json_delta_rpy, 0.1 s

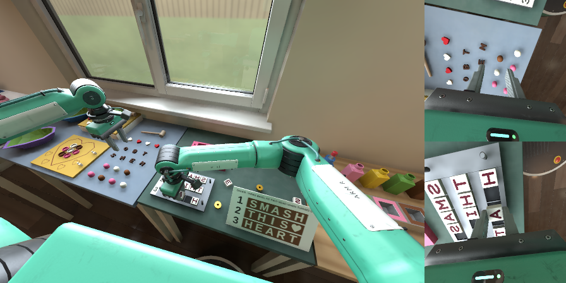R 367 204 48, -1 -1 -100, -100 8 1, 27. L 447 468 191, 1 0 -100, -100 8 -1, 40. Base. Camera 135 22 585, 71 16 -69, 22 -97 0

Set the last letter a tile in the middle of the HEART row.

{"right": {"position": {"x": 0.0, "y": 0.5, "z": -2.0}, "grip": 0.15}, "left": {"position": {"x": -0.8, "y": 0.4, "z": -0.2}}}
